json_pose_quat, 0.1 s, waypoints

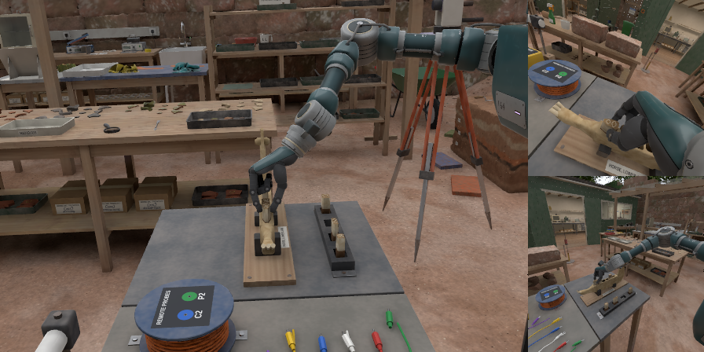R 640 79 133, 7 35 -94, 100 3 8, 6, tips 16 31 124, 16 59 125, 7 45 62, -10 42 56, -22 42 51. Base. Camera 598 1024 558, 4 -94 -35, -100 -3 -4
{"arm": {"position": [0.640, 0.079, 0.133], "rotation": [0.098, -0.679, -0.711, -0.151], "gripper": 0.006, "thumb": [0.016, 0.031, 0.124], "index": [0.016, 0.059, 0.125], "middle": [0.007, 0.045, 0.062], "ring": [-0.010, 0.042, 0.056], "little": [-0.022, 0.042, 0.051]}, "base": [0.000, 0.000, 0.000]}

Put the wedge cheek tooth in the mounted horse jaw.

{"arm": {"position": [0.639, 0.079, 0.128], "gripper": 0.000, "thumb": [0.017, 0.042, 0.121], "index": [0.017, 0.050, 0.122], "ring": [-0.010, 0.041, 0.057], "little": [-0.021, 0.041, 0.052]}}
